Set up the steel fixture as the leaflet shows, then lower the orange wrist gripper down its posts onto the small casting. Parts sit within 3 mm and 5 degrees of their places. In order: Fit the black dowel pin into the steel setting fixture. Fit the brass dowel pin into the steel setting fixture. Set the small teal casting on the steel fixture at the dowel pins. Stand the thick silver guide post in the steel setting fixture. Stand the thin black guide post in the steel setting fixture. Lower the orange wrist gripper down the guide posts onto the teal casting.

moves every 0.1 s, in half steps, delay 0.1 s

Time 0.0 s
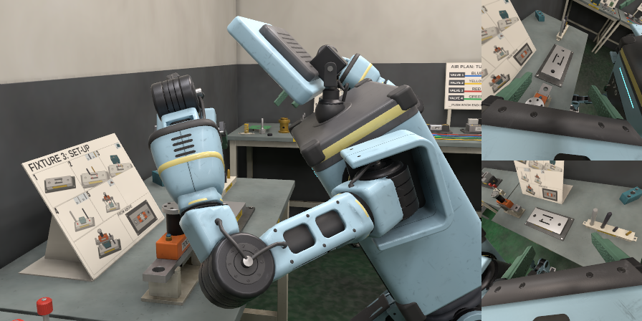C513 R536542637434568467460505591110e634547634 L476550498507555583600493497110e499580413

hold
B500499500
B499496500
B498492500
B496487500
B495483500
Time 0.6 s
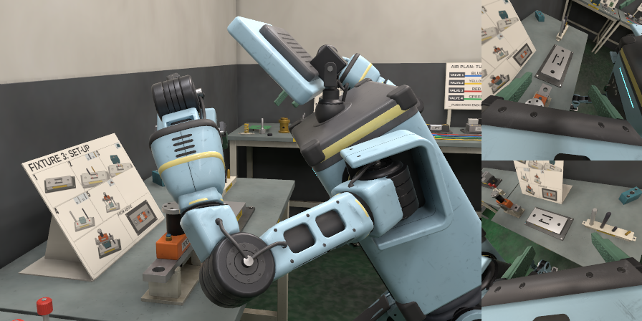C513 R537542638434568467460505591110e634547635 L477550500507555583600493497110e499580414

B494479500
B494476500
B493473500
B492470501
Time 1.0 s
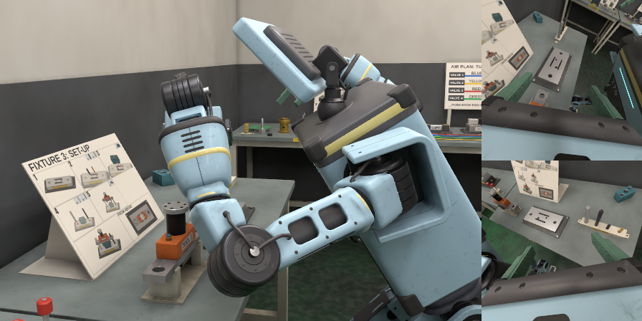C513 R539542647434568467460505591110e637547644 L479550508507555583600493497110e502580423

B491467501
B491465500
B491464500
B490463500
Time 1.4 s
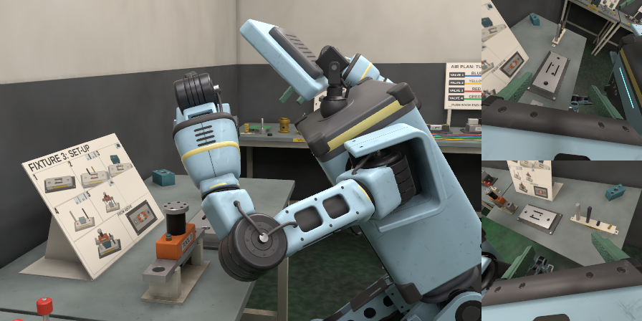C513 R543542661434568467459505591110e641547658 L483550522506555583600493497110e506580437

B490462500
B490462500
B490462501
B490462501
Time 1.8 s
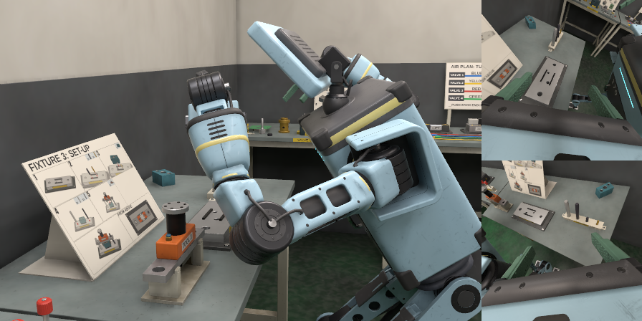C513 R548542677434568467459505591110e645547674 L488549538506555583600493497110e510580453

B490463500
B490465500
B491467500
B492469500
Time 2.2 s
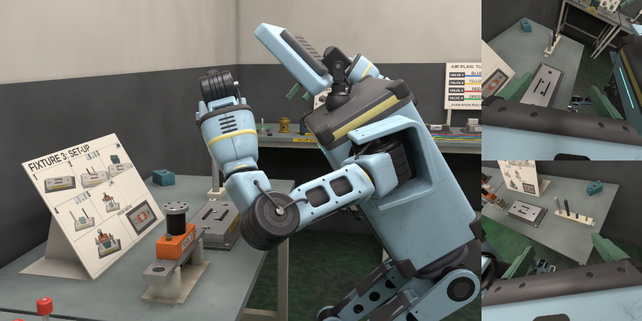C513 R552542695434568467459505591110e650547694 L493550556506555583600493497110e516580472

B493472500
B494476500
B494479500
B495483500
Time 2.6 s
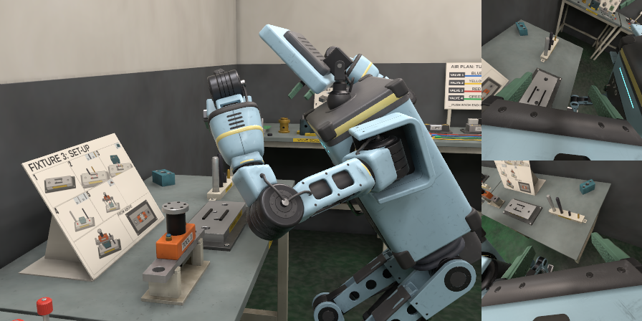C513 R555542707434568467459505591110e653547704 L496550568506555583600493497110e519580483

B496487501
B498491501
B499495500
hold
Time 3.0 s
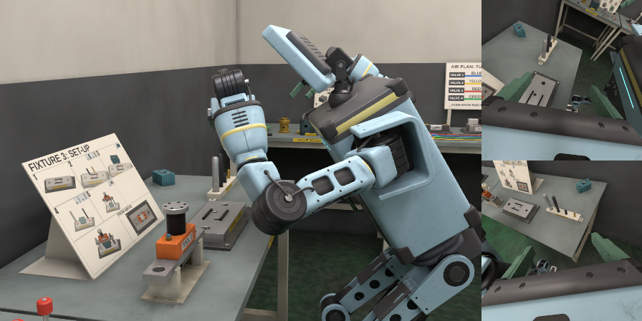C513 R557542712434568467459505591110e654547709 L498549573506555583600493497110e520580487

hold
hold
hold
hold
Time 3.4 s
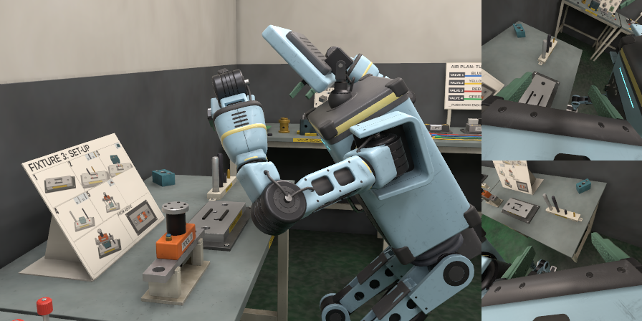C513 R557542711434568467459505591110e655547709 L498550572506555583600493497110e520580487

R484514494e492514515 L492504479
R464530486e479528533 L480508454500494500500
R444544479501504498500e467540550 L465512433496478501500
R429552477503510497500e457532552 L456514423492460500500
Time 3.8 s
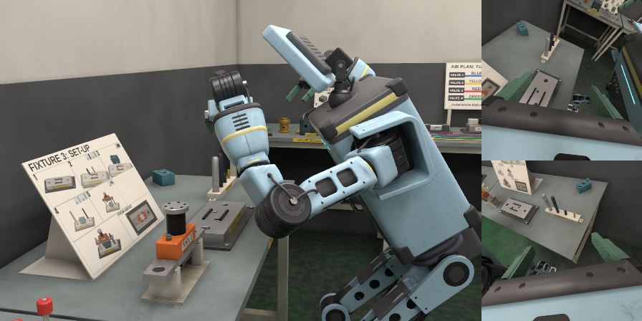C513 R552546710434568467460505591110e652550712 L495551566503555583600493501110e522581485

R418556478503516495500e458502542 L456512423492450500500
R417554479505522494488e462468528 L460512430492444500500
R415554481505524494500 L464512434489442499500
R414554484505524494478 L464512434489442497500
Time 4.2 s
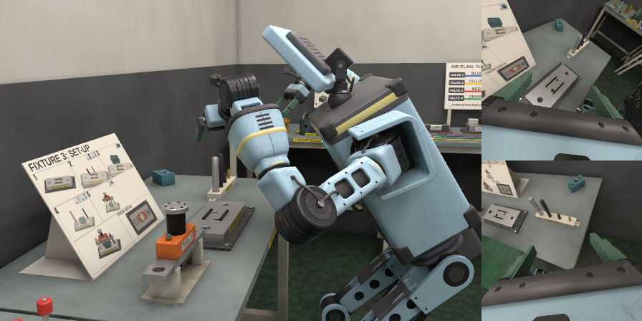C513 R532559704433572479474504596098e641547723 L485554548469561573590495544110e535578470

R414556484504526493500 L464512434491442497500
R415556481504526493483 L465512433491442497500
R418558478504526493500e398446535 L467512431492442494500
R422558475504524493483e382468539 L469510430492444494500
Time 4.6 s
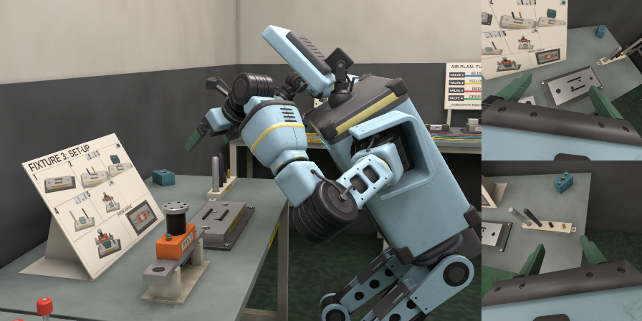C513 R516570701435576491490503599067e629536727 L479556535446566552567496574110e541575465

R429558473502522493500e376504545 L470510436494448493500
R438556473502522493500e370556553 L474510441494452493500
R451546477503518495489e383578543 L479508452496460493500
R470534482501514498500e418568526 L488506468496472495500
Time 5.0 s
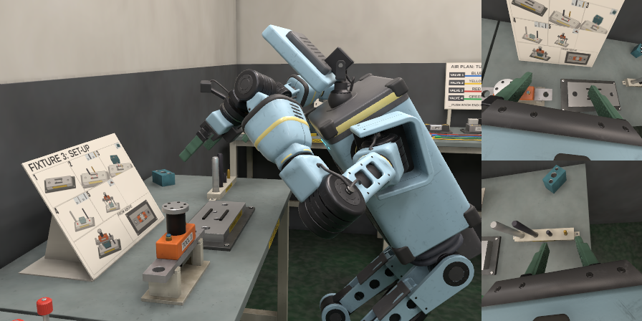C513 R502582694439579502506501600045e602537737 L473558522435571526534497594110e543571463

R483522484502510499500e443546513 L493502477498480499500
R486518488502508499500e456528507 L494502479498484499500
R486522489499506498500 L492504479499484498500
R484522488499506498500 L492502479499484498500
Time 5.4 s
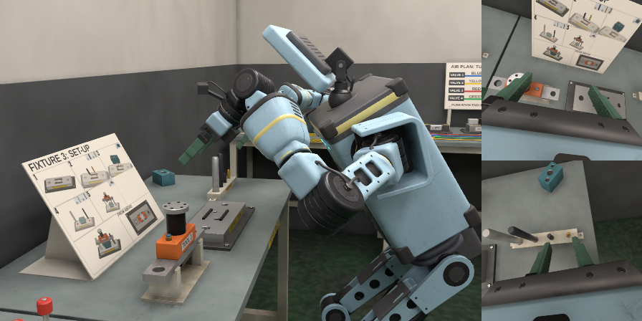C513 R498587692440580508513501599041e587548741 L471559516433573515520498598110e543570463

R483520486501506498500 L492504479499484496500
R480528477501508498500e457414469 L488506468498474494500
R473546466499510498500e433412457 L481508449498458492500
R472556460499508496500e419442459 L476510434498448492500e492484509
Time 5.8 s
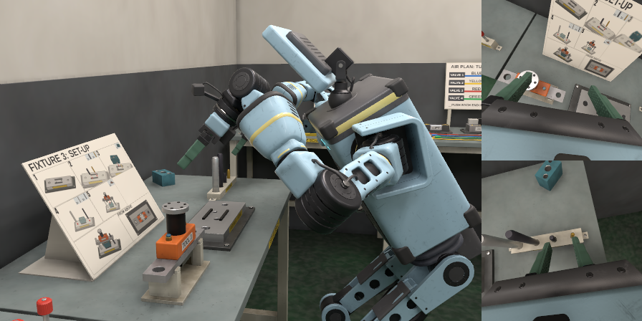C513 R493595687443581512520500598041e576530734 L468560508435576499497499600110e541569464

R477550465e427478472 L474510426500450492500e498478501
R484538475 L474510428500462494500e503486497
R488526487 L478508440499478496500e505494496
R493516496 L482508453499490498500
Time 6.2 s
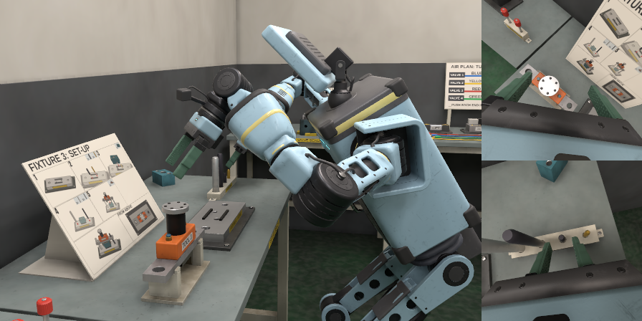C513 R490603681444582513522500598041e565527730 L464562495441579482470500595110e541566464

L486504469500496500500
R500502500 L492504481
hold
L499500498
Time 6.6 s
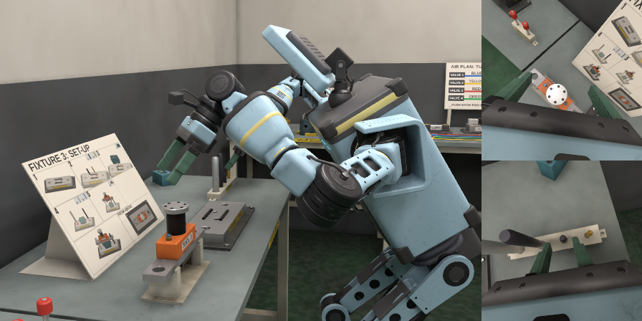C513 R489604681444582513522500598041e563527729 L461563489442579480467500594110e542566463

hold
hold
R495514504
R488530508
R481536508
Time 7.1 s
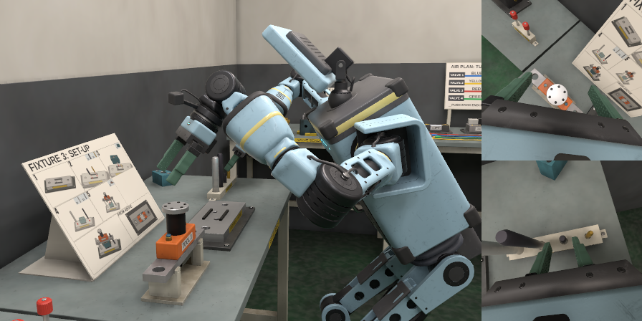C513 R488608682444582513522500598041e562529729 L461563489442579480467500594110e542566463

R479532506
R485522505
R490516503
hold
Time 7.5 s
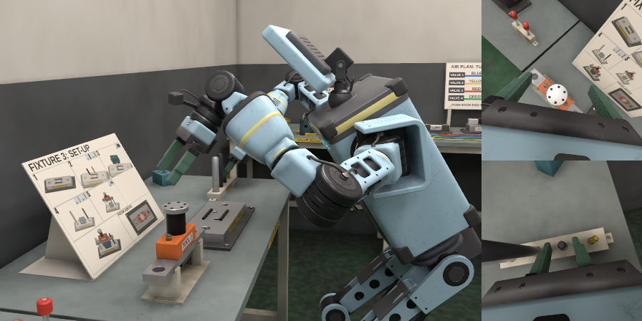C513 R485613683444582513522500598041e558530728 L461563489442579480467500595110e542566463

hold
R500500500
R500500500500500500467
hold
hold
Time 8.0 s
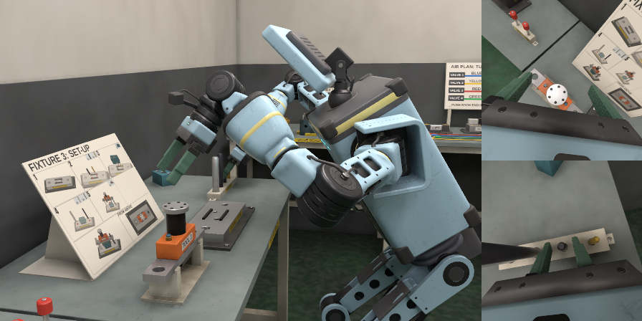C513 R484613683444582513522500598026e557530728 L461563489442579480467500595110e542566463

hold
hold
hold
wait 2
R500482500
